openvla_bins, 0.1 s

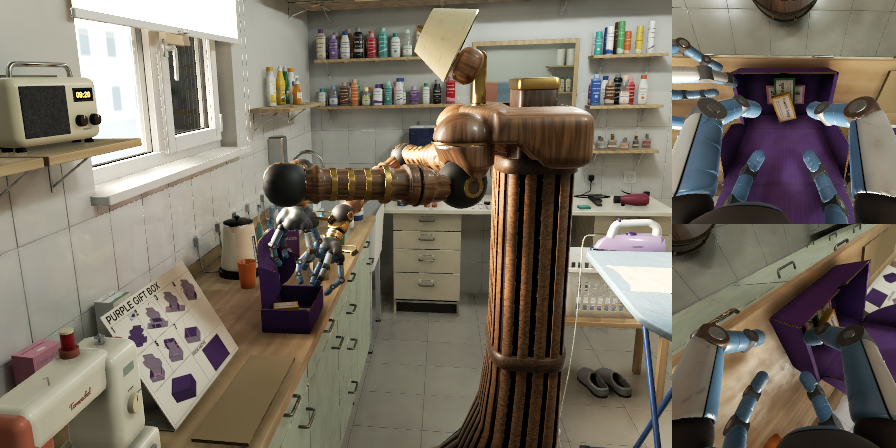R -74 212 2066, -35 87 -35, -90 -41 -13, 78, tips 0 -49 179, 50 0 178, 0 49 179, -49 0 179. L -131 112 1889, -9 96 25, 58 26 -77, 95, tips 0 57 179, 57 0 179, 0 -58 179, -57 0 178. Base. Camera 1631, -3 -97 -23

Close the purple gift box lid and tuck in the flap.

128 128 128 128 128 128 102 128 128 128 128 128 128 128 128 128 128 128 128 126 108 123 129 127 132 134 128 131 128 131 128 128 128 124 128 125 128 128 128 128 128
